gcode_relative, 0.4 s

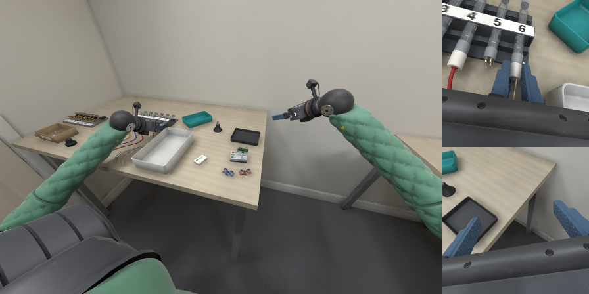R 808 71 147, 55 66 -51, 81 -57 14, 110. L 584 653 35, 81 16 -57, 20 -98 0, 17. Camera 135 44 427, 70 37 -61, 46 -89 0

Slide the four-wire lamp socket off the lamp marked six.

T1 G91 G1 X0.4 Y-0.1 Z-0.2
T2 G91 G1 X-7.4 Y-2.1 Z-0.4 A0.1 B0.2 C0.0 S0.4
